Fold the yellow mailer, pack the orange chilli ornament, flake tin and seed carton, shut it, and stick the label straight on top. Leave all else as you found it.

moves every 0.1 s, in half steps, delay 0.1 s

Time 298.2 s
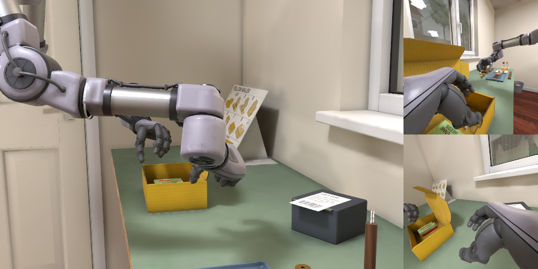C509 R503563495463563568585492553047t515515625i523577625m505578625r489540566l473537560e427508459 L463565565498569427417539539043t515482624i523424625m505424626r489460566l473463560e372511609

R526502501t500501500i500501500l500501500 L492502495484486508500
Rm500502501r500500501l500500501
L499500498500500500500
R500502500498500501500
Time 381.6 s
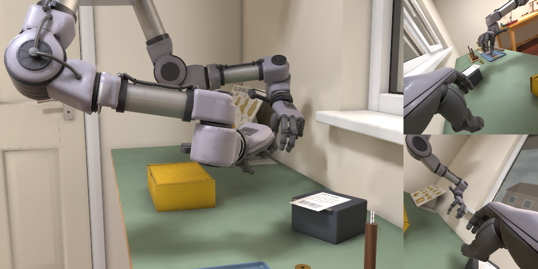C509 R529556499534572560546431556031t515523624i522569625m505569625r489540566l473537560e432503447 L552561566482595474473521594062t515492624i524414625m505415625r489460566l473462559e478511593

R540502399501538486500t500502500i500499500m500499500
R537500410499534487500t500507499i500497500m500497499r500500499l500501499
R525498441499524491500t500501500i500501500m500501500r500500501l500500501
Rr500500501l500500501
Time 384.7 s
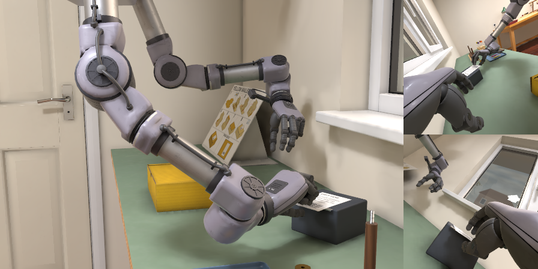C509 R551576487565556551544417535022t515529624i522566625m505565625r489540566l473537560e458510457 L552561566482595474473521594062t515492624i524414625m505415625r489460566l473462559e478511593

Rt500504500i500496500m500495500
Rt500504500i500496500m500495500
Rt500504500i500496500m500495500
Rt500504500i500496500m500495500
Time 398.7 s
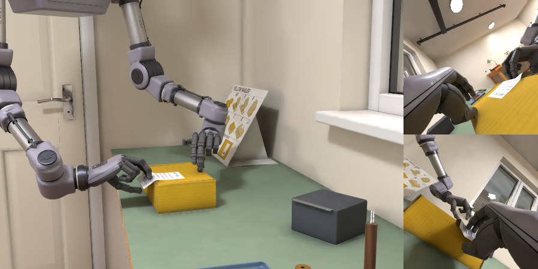C509 R460581551581557517555418512029t515527624i523570626m505572626r489540566l473538559e363516567 L497572563490567426510574566021t511471624i522435626m505435625r489460566l473462560e454514656

Ri499490499m500487498 L474508499
Ri499490498m500486497 L467510499t505512502
Ri499489498m500485497 L464510498
Ri499489497m500485496 L461510498t505512502
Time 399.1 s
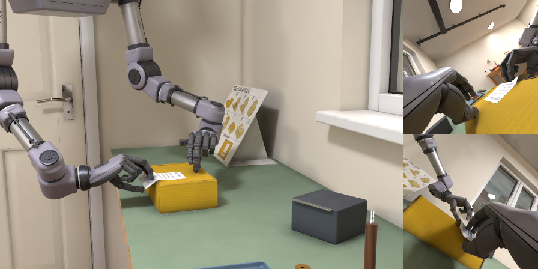C509 R461581551581556517555417512026t515528624i522569626m505570627r489540566l473538559e363516567 L493572562490567426510575566021t513471624i522435626m505435625r489460566l473462560e451515656

Ri499489497m500484496 L461510498
Ri499489497 L461510498t504513502
Rm500495498 L461510498
Ri500503501m500507502 L460508496t503513502
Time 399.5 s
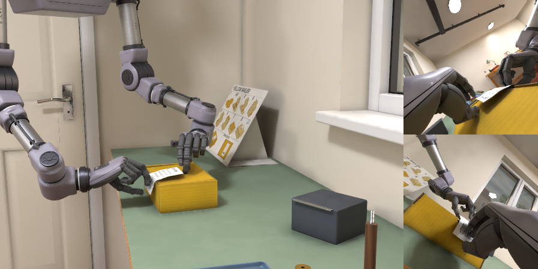C509 R461584552580558517557419512014t515528624i522559624m505556623r489540566l473538559e364516567 L487572561490567426510574566020t515471624i522435626m505435625r489460566l473462560e445516656

Ri501507502m500510502 L459508494
Ri501507502m500508502 L459508494
Ri500505501 L462508495t501512502
Rm500503501 L462510495
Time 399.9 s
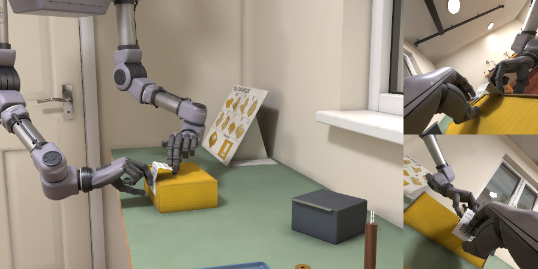C509 R461584552579559517558419512018t515529624i522562625m505563624r489540566l473538559e364516567 L480572559490567426510574566021t517472624i522435626m505435625r489460566l473462560e439516655

Ri500504501m500503501 L462510495
Ri500505501m500504501 L462510495t500512502
L463506497
L473492498
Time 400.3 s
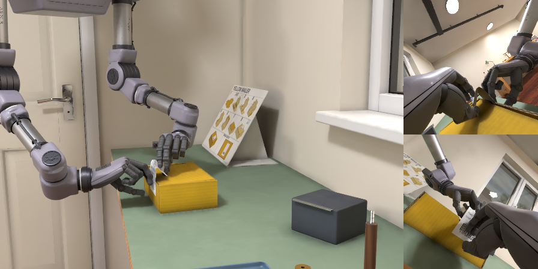C509 R461584552579559517558419512020t515529624i522563625m505563625r489540566l473538559e364516567 L473573558490567426510574566021t516471624i522435626m505435625r489460566l473462560e433516655

Ri500504501m500504502 L487478501
Ri500502501 L497466502
Ri500499500m500503502 L500462500t501502500
Ri500497499 L500476500t501497500
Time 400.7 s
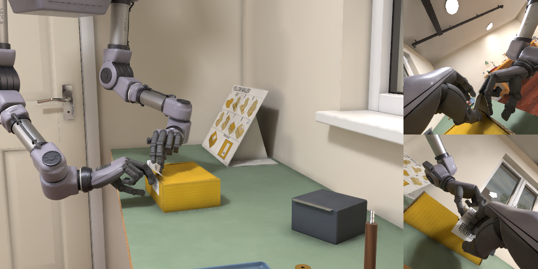C509 R461584552579559517558419512023t515529624i522568626m505566626r489540566l473538559e364516567 L470568558490567427510574566033t515483626i522435626m505435625r489460566l473462560e427515655

Rm500501500 Lt500493499
L500500500t500492499
Rm500500499 Lt500492499
Lt500493499
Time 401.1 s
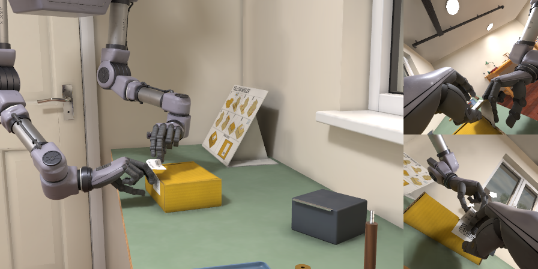C509 R461583552579559517558419512022t515528624i522565625m505567626r489540566l473538559e364516567 L470565558489567427510574566028t516478626i522435626m505435625r489460566l473462560e426515655

Rm500499499 Lt500494499
Rm500498499 Lt499495498
Lt499496499
Rm500499500 Lt499497499
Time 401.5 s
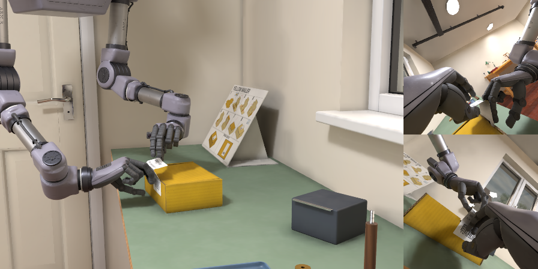C509 R461584552579559517558419512022t515528624i522565625m505566625r489540566l473538559e364516567 L470565558489567426510574566021t516471625i522435626m505435625r489460566l473462560e426515655

hold
R493500492 L499500498498506497500t500504500i500497500m500496500
R479500480 L499502498495520491500t500509500i501493500m500493500
R475496466499498505500t500496500i500504500m500504500 L499502498493530488500t500511500m500493500
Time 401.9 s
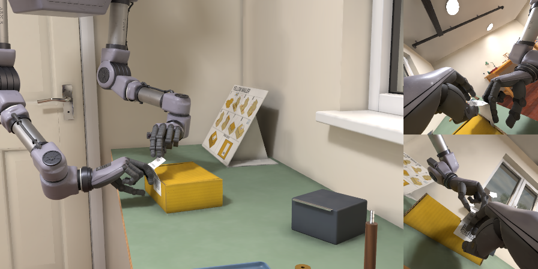C509 R461584552579559517558419512021t515528624i522565625m505565625r489540566l473538559e364516567 L470565558489567426511575566019t515469624i522435626m505435625r489460566l473462560e426515655

R485490460496496512500t500492500i501508500m500508500 L499502498493534485500t500510500
R499484456494492520500t500489500i501511500m500511500 L497502499493534485500
R509478450491490528500t500491500i501509500m500509500 L499502498493536485500
R519472446492490533500t500494500 L499502498492534486500
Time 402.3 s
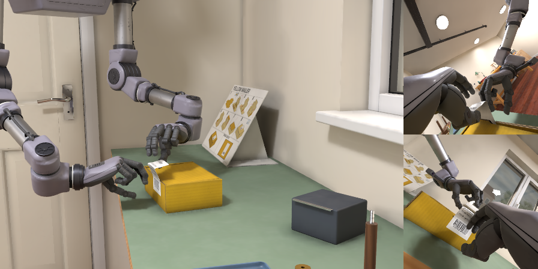C509 R457582544573566517564425516035t515522624i523572625m505572625r489540566l473538559e359515565 L469566557479565427533575557037t515481624i523428626m505428625r489460566l473462560e436516652

R524470446490490534500 L498502497492534486500
R526474454491490531500m500501500 L498502497493534485500t501500501
R531478467492492526500 L498502497493534485500t501499501
R541484487495496519500 L498502497494534487500t501498501
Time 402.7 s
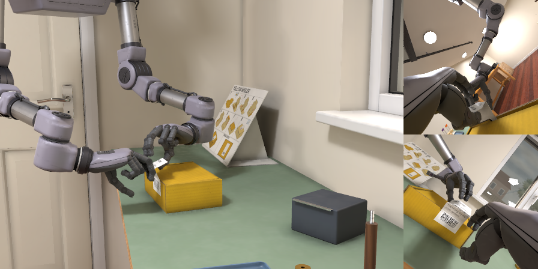C509 R461577534555581518577442526046t515516624i523577625m505577625r489540566l473538559e363516563 L468566557468563429553574542039t515482624i523428626m505428625r489460566l473462560e446515645

R551488507497498511500 L498502497494532487500t500497500
R555492521 L499500494496524489500
R555496525498500501500 L497500490497514495500t500498500
R545508524 L497498488t500498500
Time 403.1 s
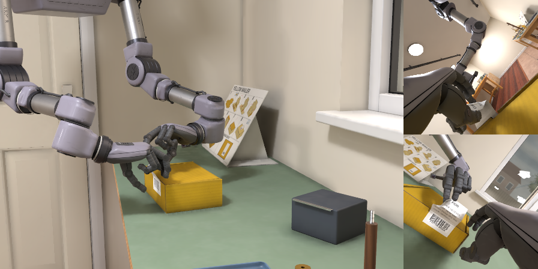C509 R470574533547587517582450529047t515516624i523577625m505578625r489540566l473538559e373516565 L467566556459563434567570526037t515480625i523428626m505428625r489460566l473462560e453512637

R531522521 L499498487
R518530515 L498498489
R507530508
R501524502 Lt499500500
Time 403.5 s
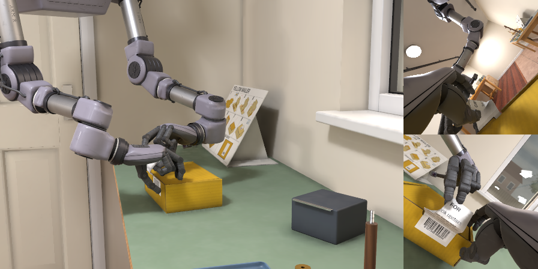C509 R478578538547587517582450529047t515516624i523577625m505578625r489540566l473538559e380515567 L467566554458563435567570524035t516478625i523428626m505428625r489460566l473462560e455511634

hold
R498514501m500499502
hold
hold
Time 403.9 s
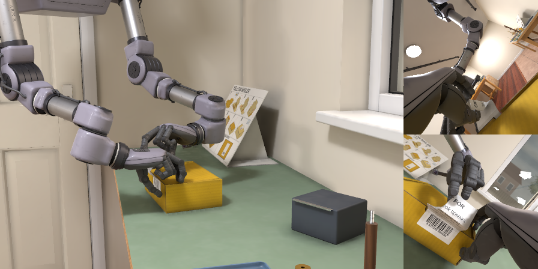C509 R478579538549586517581449529047t515516624i523577625m505579624r489540566l473538559e381515566 L467566554458563435567570524035t515478625i523428626m505428625r489460566l473462560e455511634

Rm500498503
hold
Rm500498503 L503498501
Rm500498503 Lt500501499
